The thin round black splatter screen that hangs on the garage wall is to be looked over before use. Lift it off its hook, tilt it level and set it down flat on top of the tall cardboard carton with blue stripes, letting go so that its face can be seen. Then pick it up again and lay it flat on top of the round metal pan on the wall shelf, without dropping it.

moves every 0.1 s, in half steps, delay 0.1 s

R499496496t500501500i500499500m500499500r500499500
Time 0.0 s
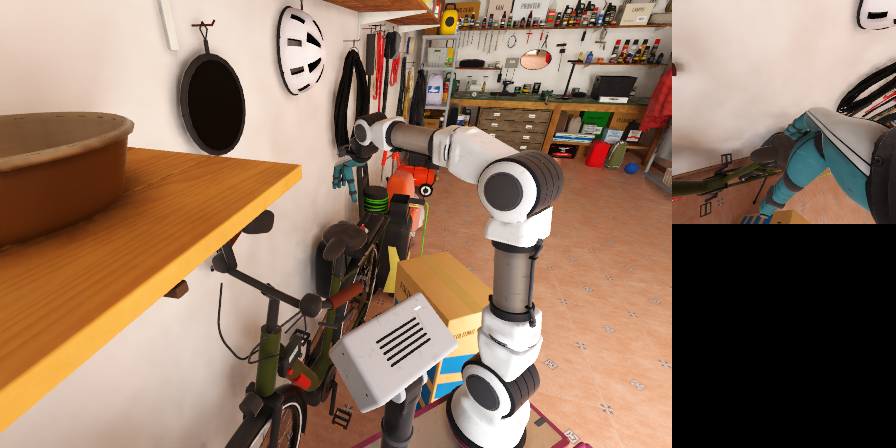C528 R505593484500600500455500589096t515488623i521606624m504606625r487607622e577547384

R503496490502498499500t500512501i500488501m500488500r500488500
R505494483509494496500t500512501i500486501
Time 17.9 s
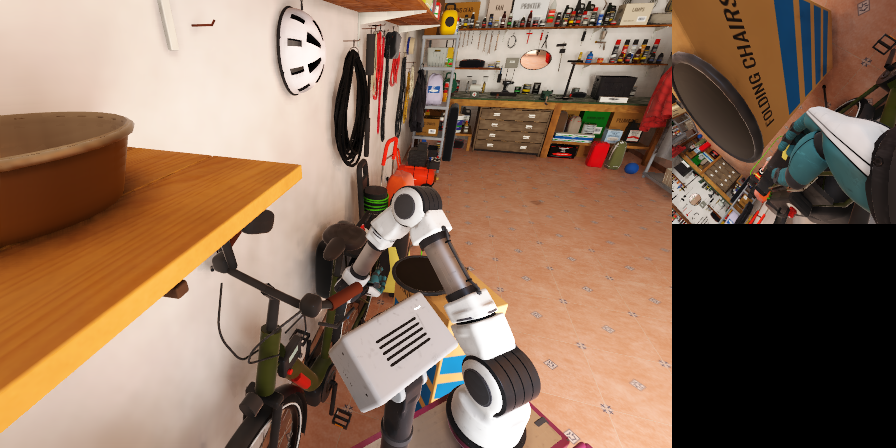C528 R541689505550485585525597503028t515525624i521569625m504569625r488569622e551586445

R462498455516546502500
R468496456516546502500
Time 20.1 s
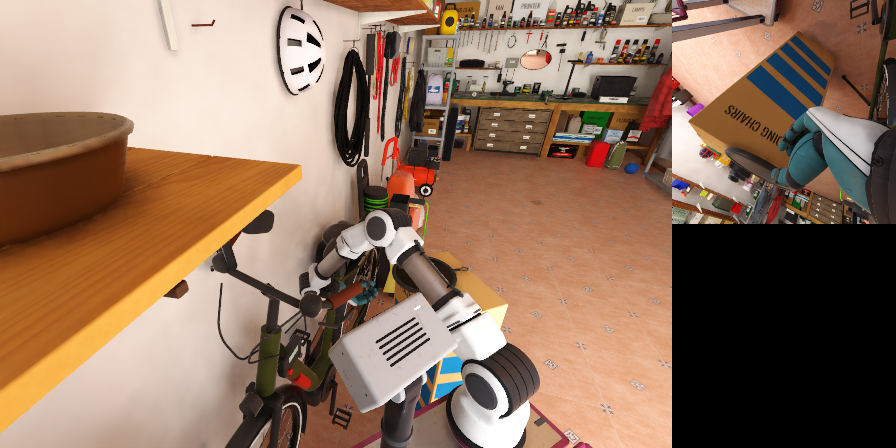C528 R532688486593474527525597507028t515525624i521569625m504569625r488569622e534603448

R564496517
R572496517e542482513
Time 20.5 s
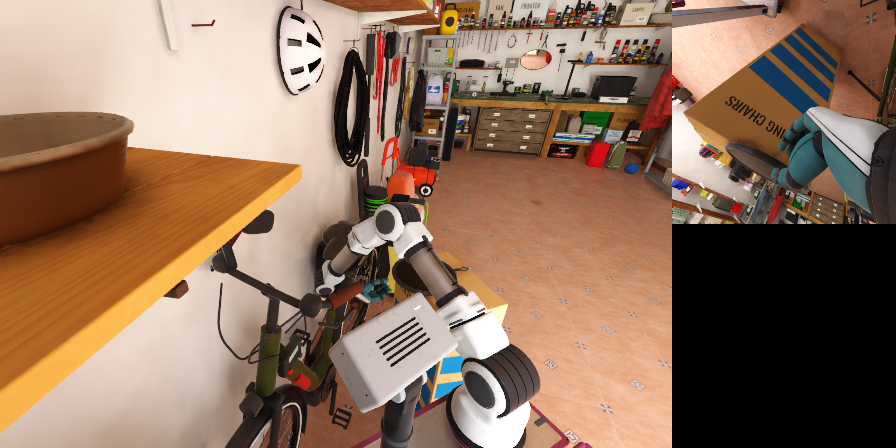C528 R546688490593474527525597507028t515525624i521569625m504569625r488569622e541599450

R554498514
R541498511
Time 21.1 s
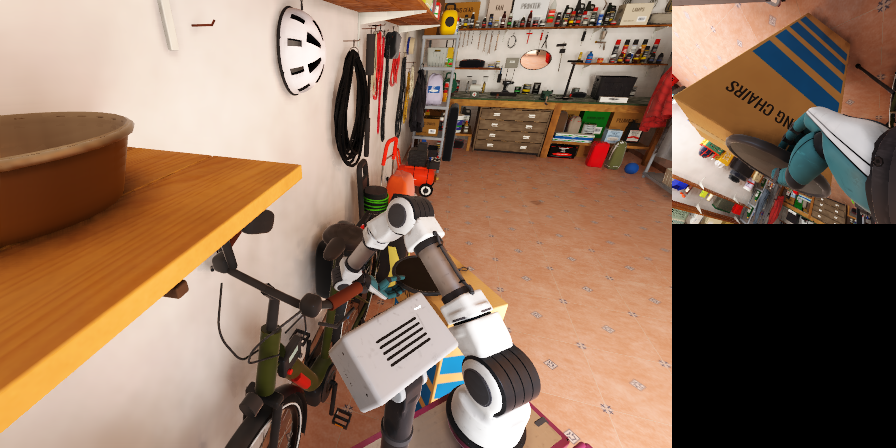C528 R560688494593474527525597507028t515525624i521569625m504569625r488569622e549596451

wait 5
Rt500504500i500496500m500495500r500495500
hold
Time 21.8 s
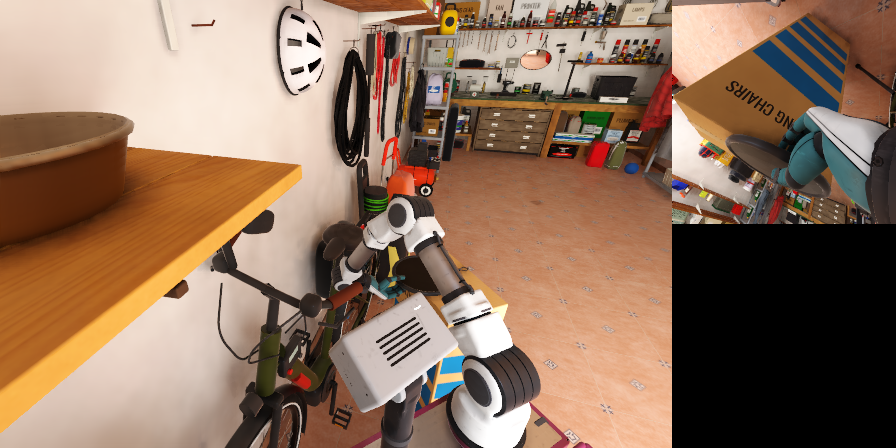C528 R559688494593475527525597507028t515525624i521569625m504569625r488569622e549596451

Rt500504500i500496500m500495500r500495500
Rt500504500i500495500m500495500r500495500
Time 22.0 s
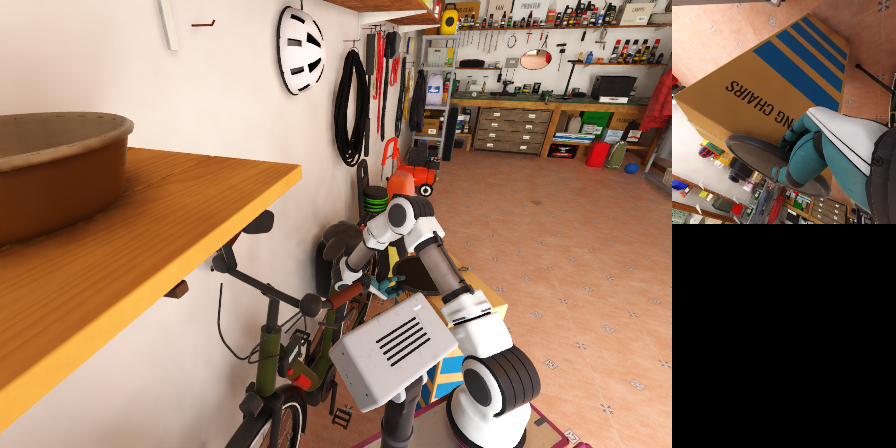C528 R559688494593475527525597507022t515528624i521566625m504565625r488565622e549596451

Rm500495500r500495500
Rt500503500i500495500m500495500r500495500
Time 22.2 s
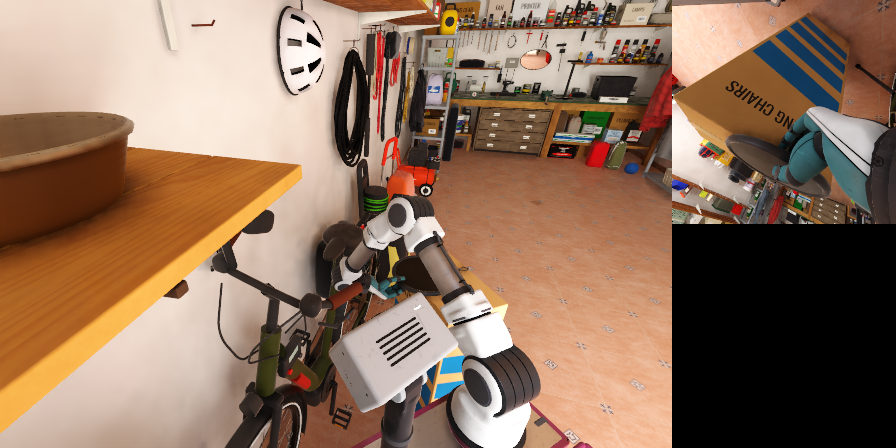C528 R559688494593475527525597507018t515530624i521564625m504562625r488562622e549596451

R499496498t500503500i500495500m500500499r500495500
Rt500504500i500495500r500494500
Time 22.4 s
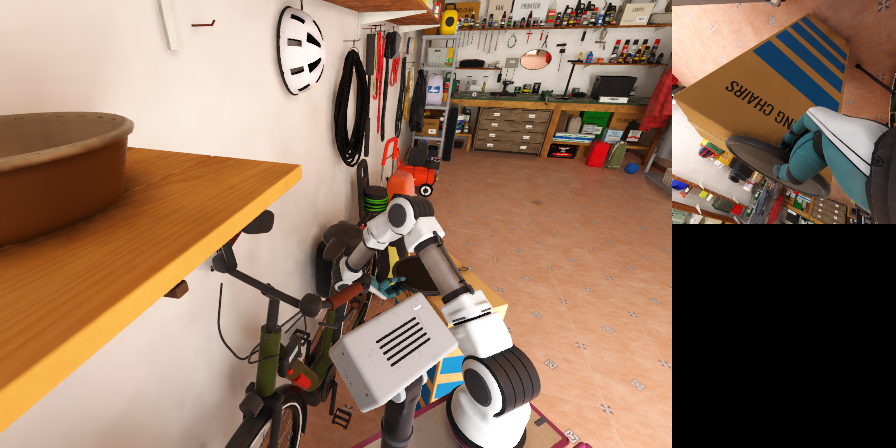C528 R559688494593475527525597507014t515532624i521561625m504560626r488559622e549596451

Rt500504500i500495500m500501500r500499500
R499496498t500504501i500500499
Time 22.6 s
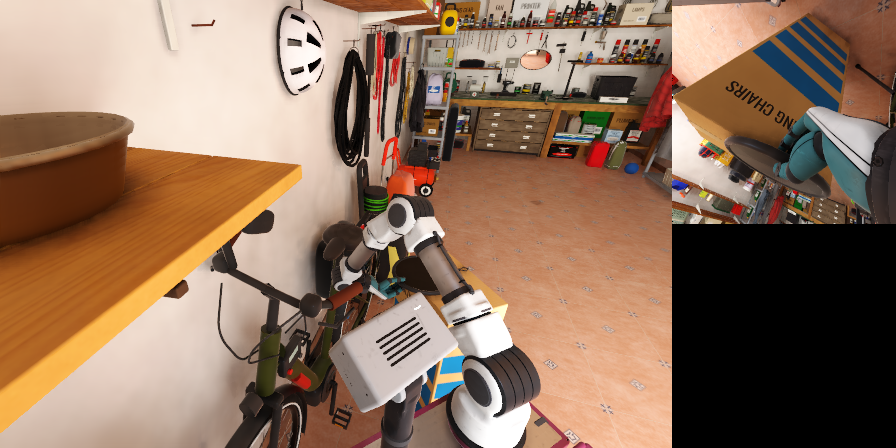C528 R559688494593475527525597507010t515534624i521558626m504560625r488557622e549596451

Rt500504499i500497499m500499500r500497499
Rt501514494i499490496m501496498r500496498
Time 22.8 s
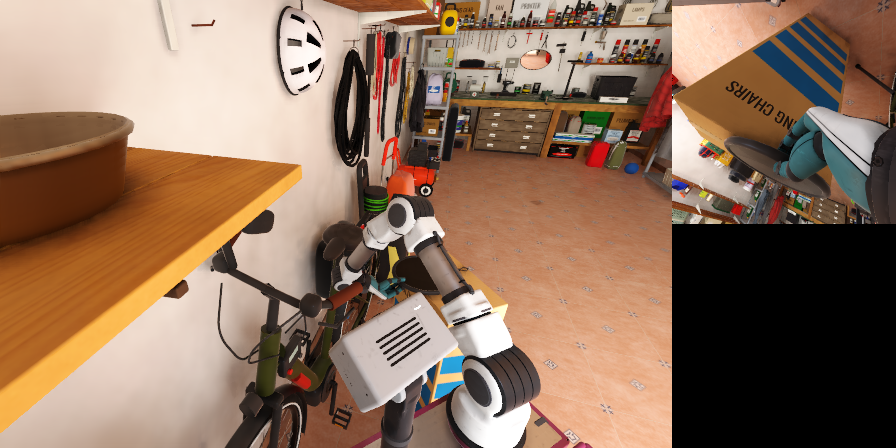C528 R559688494593475527525597507009t515535625i521557626m504561625r488557622e549596451

Rt503523489i499483494m501493497r501494498
Rt503526488i499483493m501494497r501494498
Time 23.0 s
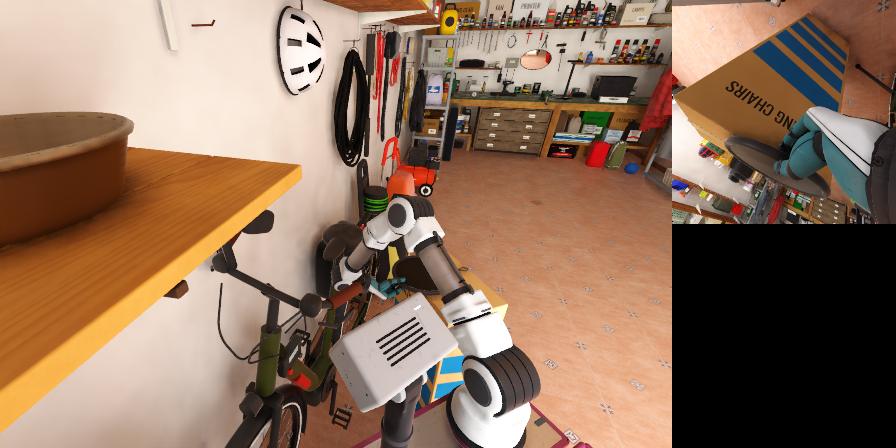C528 R559688494593475527525597507006t515537624i521557625m504559625r487556622e549596451

R499492498t503526488i499482493m500495498
R499484498
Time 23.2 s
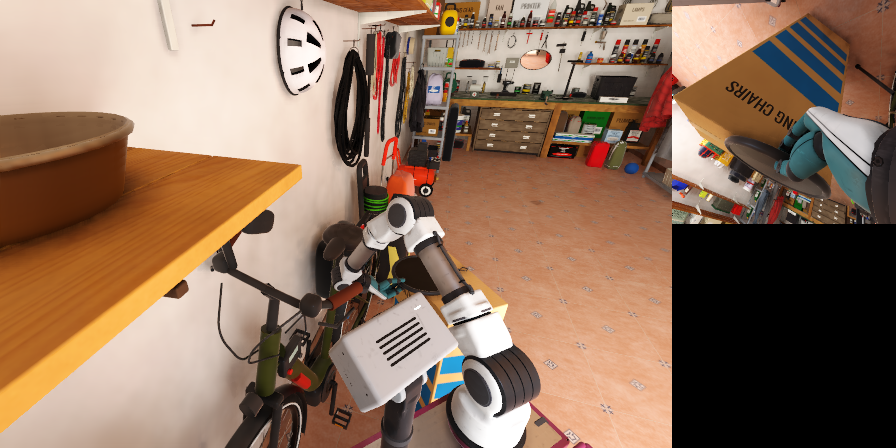C528 R559688494593475527524597507004t515538623i521556625m504557624r488556622e549596451

R497472497
R493458496i501482492
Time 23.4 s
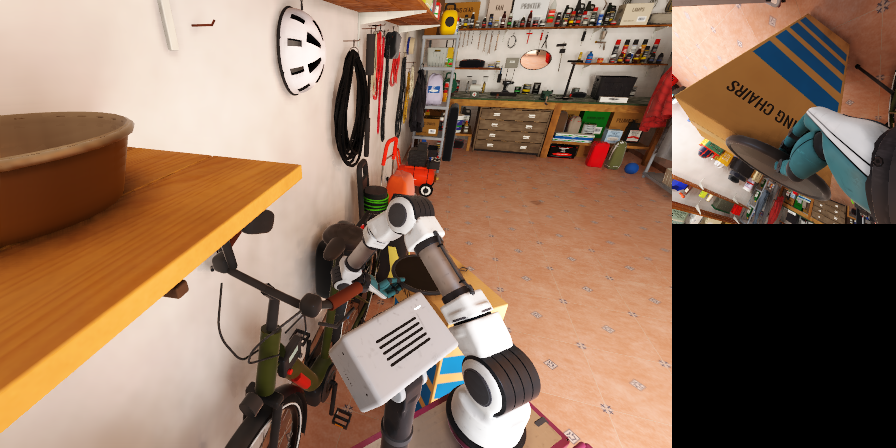C528 R559687494593475527524597507004t515537624i519556625m504556623r488555622e549595451

R491448494
R493446494
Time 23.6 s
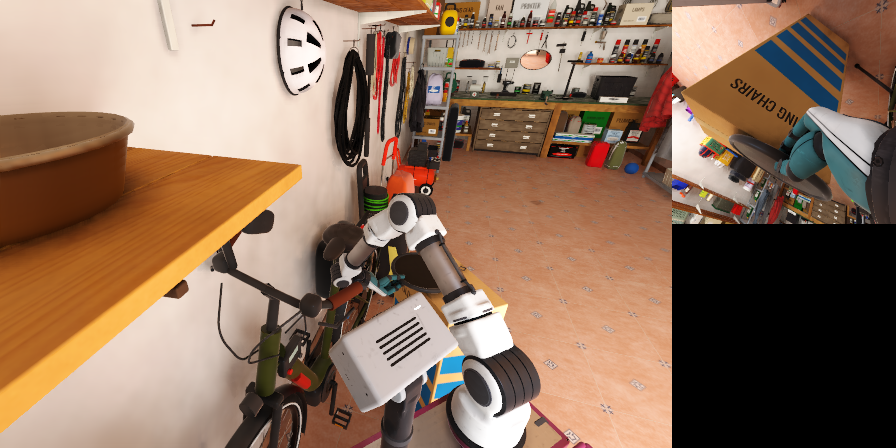C528 R558683494593475527524597507004t515537624i521556626m504556623r488554622e549592449

R495452497t502528487i495485493m500497499e509478488
R495466497
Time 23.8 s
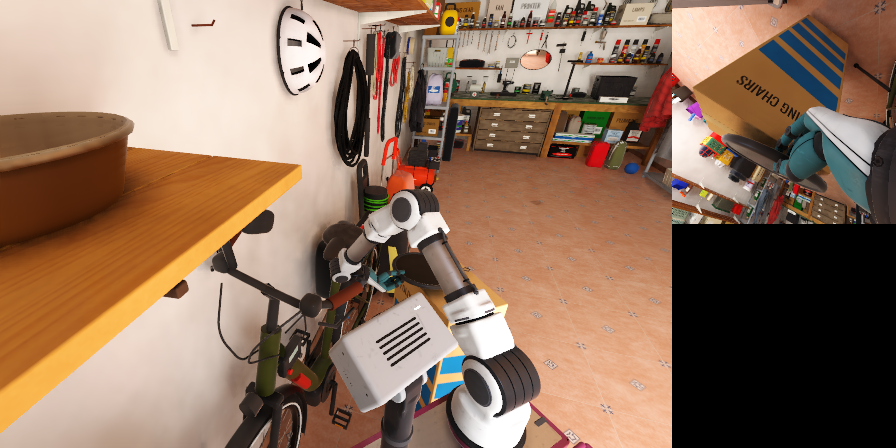C528 R558678493593475527524597507004t516536624i526554625m504556623r488556622e550589447

R497480497
hold
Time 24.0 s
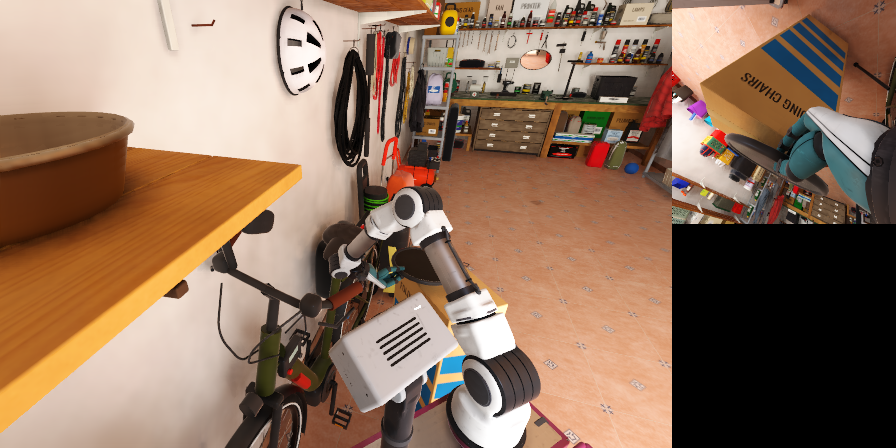C528 R557674493593475527524597507004t515537624i520555625m504556623r488555622e552587446

hold
hold
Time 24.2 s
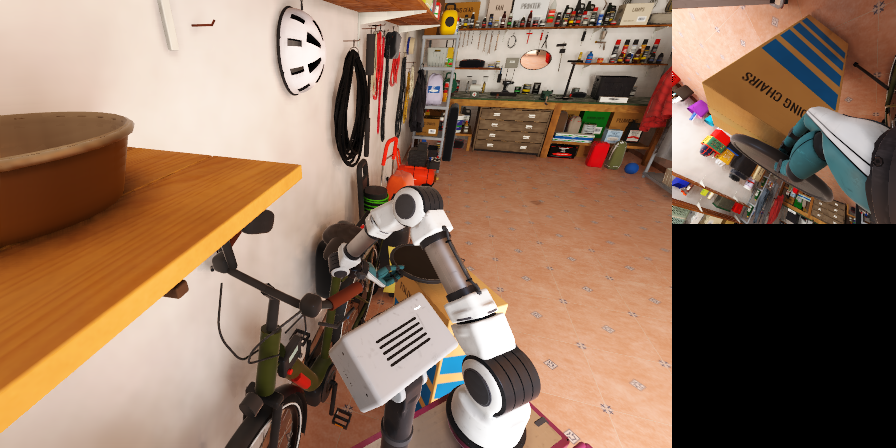C528 R557673493593475527524597507004t515537624i519555625m504556623r488554621e552586445

hold
R497480497501500496500
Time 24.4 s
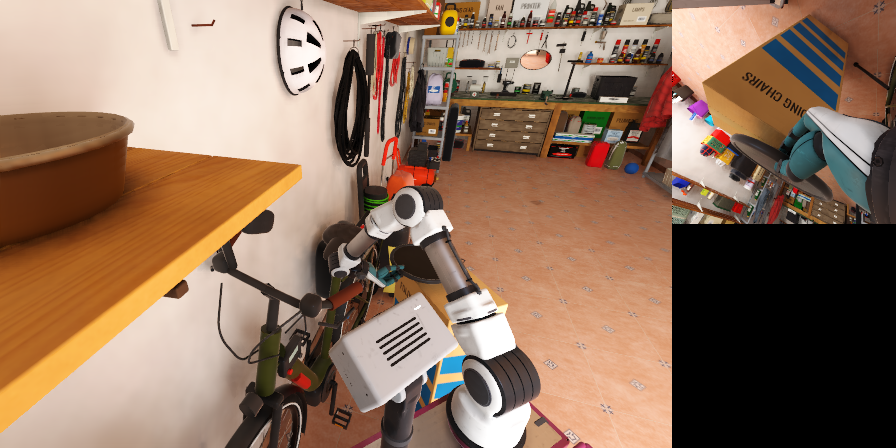C528 R557673493593475527524597507004t515537624i519556625m504556623r488554621e552586445

R493462494
R487438486501498498500i501483492r500497499
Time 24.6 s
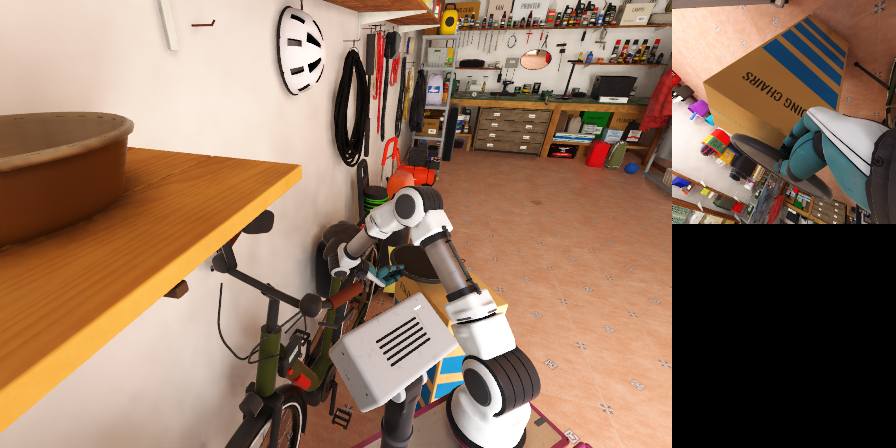C528 R557672493593474527525597506004t515537624i519556625m504556623r488554621e551586445

R479420478501494498500
R472400466501488496500
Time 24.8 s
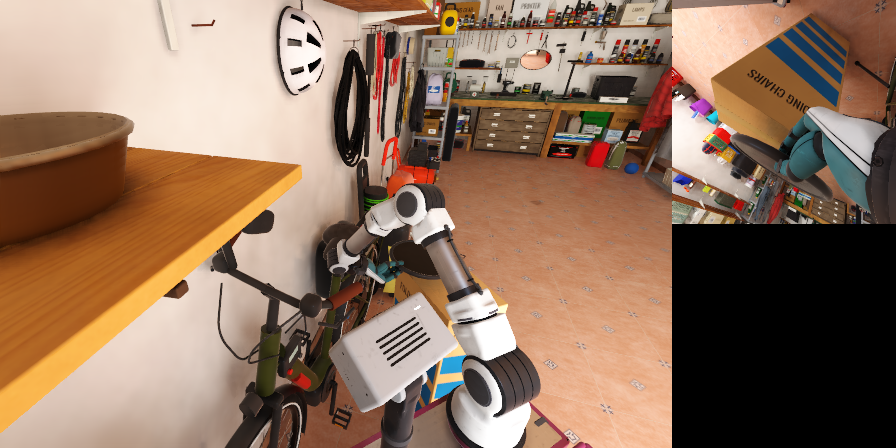C528 R555666492593474527525597506004t515537624i520555625m504556623r488554621e552582442

R467392454501482496500e516434432
R463386445501476496500
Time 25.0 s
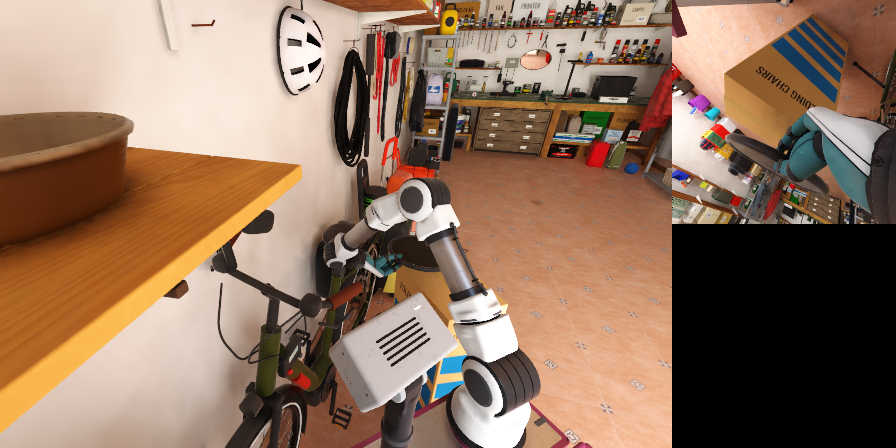C528 R552656489591474531525596507004t515537624i523555625m504556624r487555622e553576435

R462386440503472497500
R463390436503470497500
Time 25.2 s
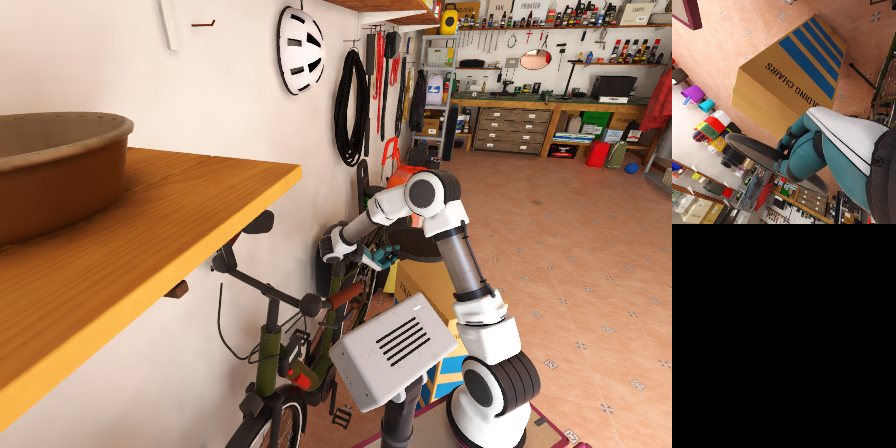C528 R548644484588473540525596510004t516537624i523555625m504556624r487555622e555568426

R464390433503468497500
R466394431503466497500
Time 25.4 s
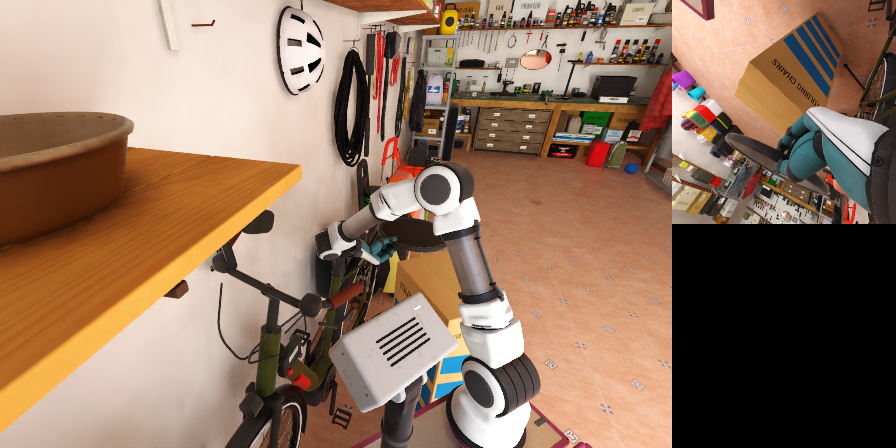C528 R544632477583473549524596513004t516537624i523555625m504556624r487555622e558560415

R467396429505464497500
R467396427505462497500i497484493r501495498
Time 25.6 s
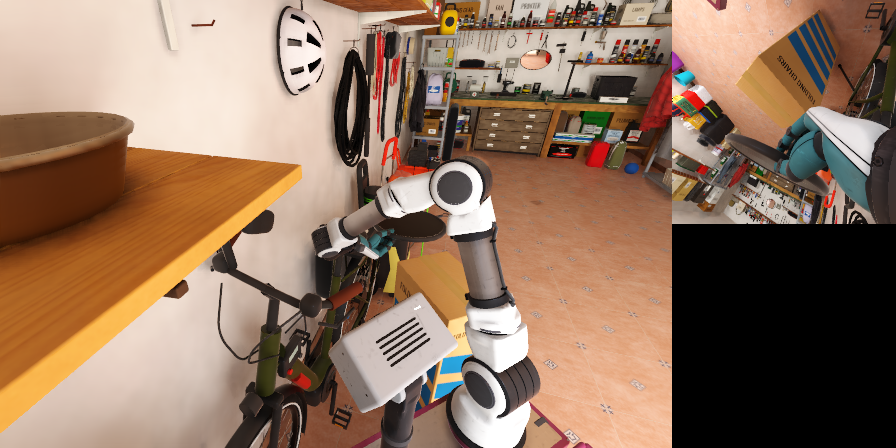C528 R540621470575472560523596517004t516537624i523555625m504556624r487555622e563554403

R468394425505460497500
R472396426504458499500
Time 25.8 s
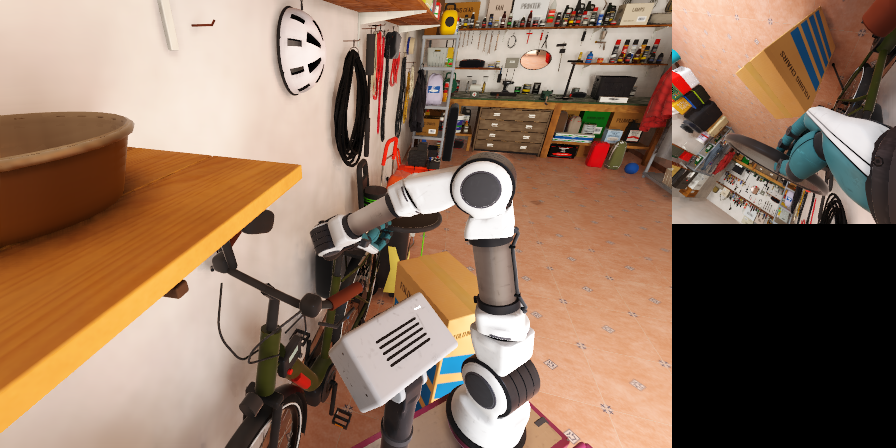C528 R536610463566470570520596521004t516537624i523555625m504556624r487555622e568549390

R474396427504456499500
R474394425504456499500
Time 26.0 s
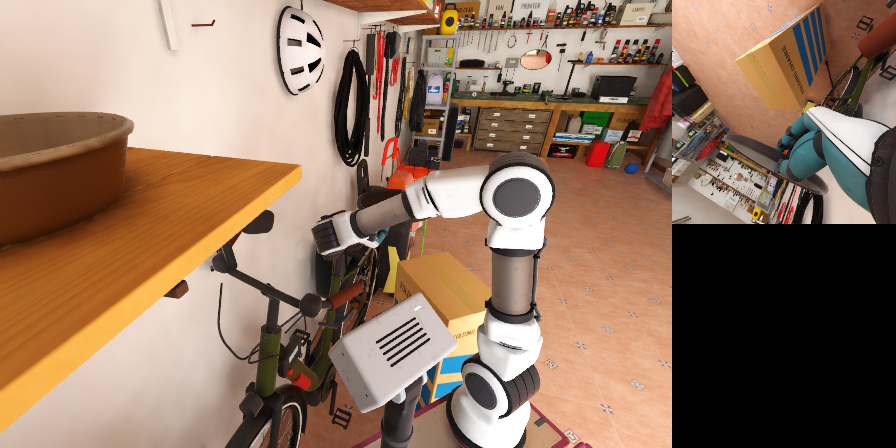C528 R532599456554470579517595525004t516537624i524555625m504556624r488555622e576547377

R474396425506454500500
R478400426507454498500
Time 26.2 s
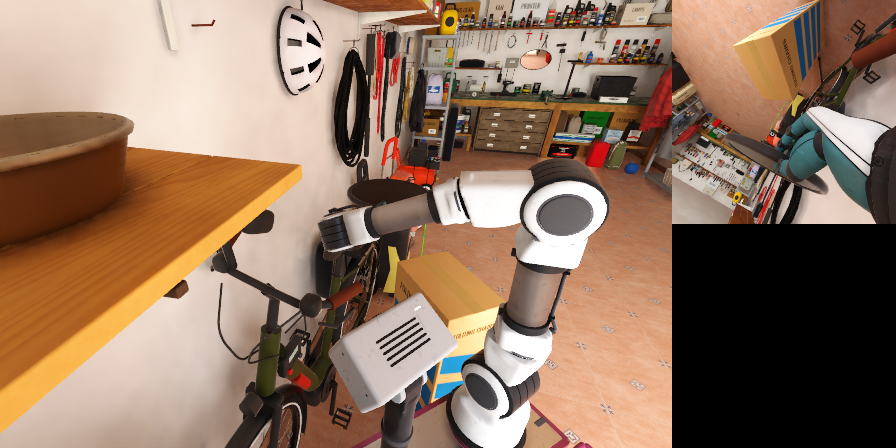C528 R529587448540469586512595529004t516537624i524555625m504556624r488555622e584546362

R479394424507452498500
R478398428504452499500
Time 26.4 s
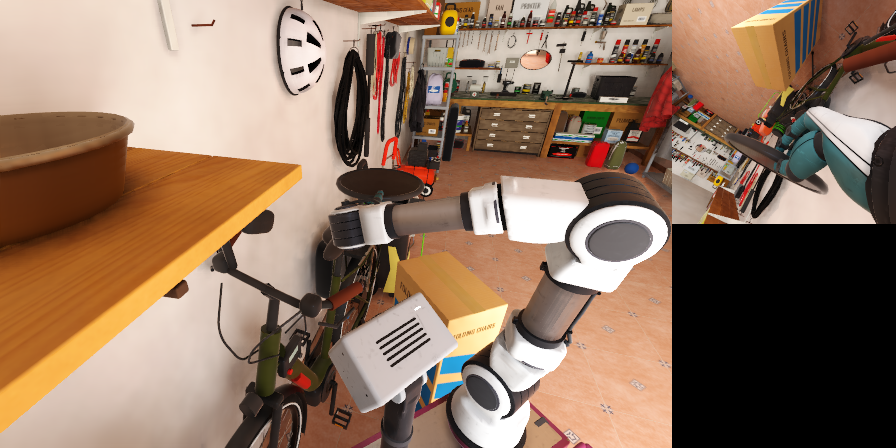C528 R525577440524467591507594533004t516537624i524555625m504556624r488555622e594548350

R478396426504450499500
R478398426506448500500
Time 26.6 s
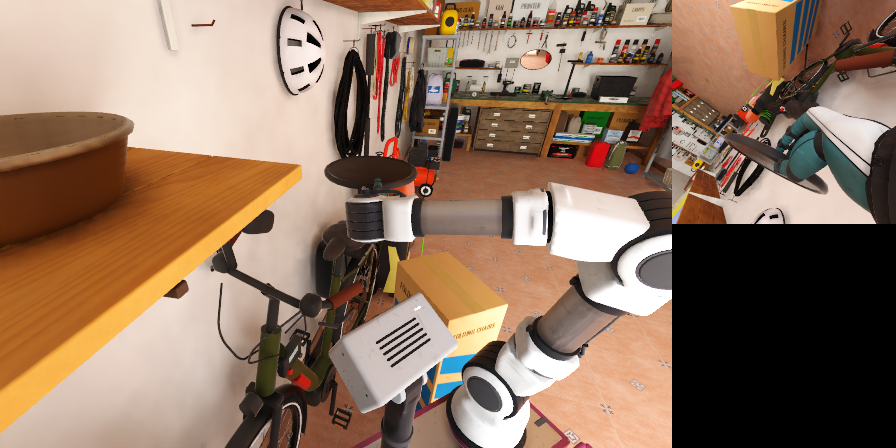C528 R522566433507466594501594534004t516537624i524555625m504556624r488555622e603551341

R478396426506446500500
R475400429506446500500
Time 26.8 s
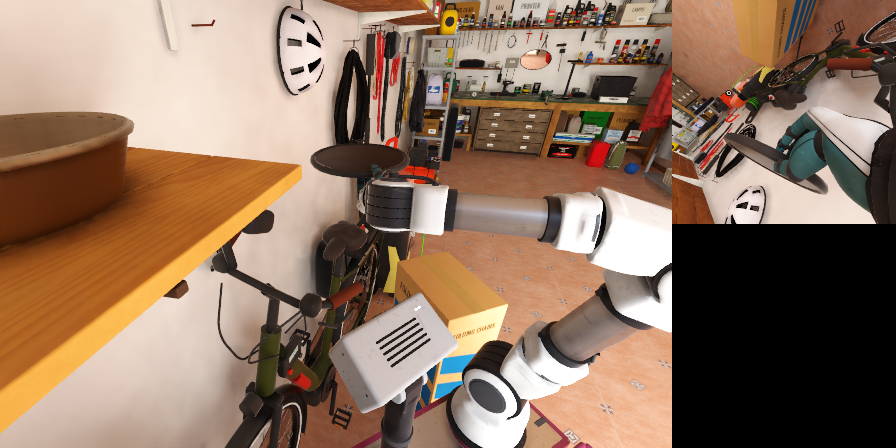C528 R519555425488465593494593535004t516537624i524555625m504556624r488555622e613554337

R471400428506444502500i496483492
R467404427506444502500
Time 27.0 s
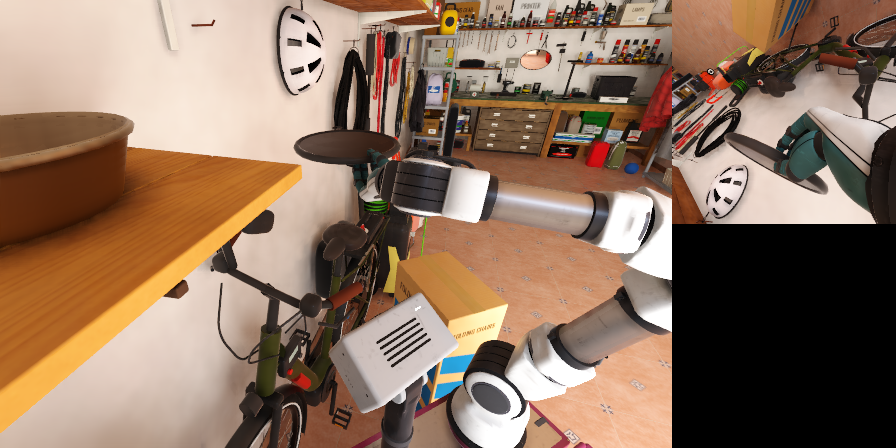C528 R516544417470463588488593534004t516537624i524555625m504556624r488555622e621556338

R465410429504446499500
R457412427504446499500
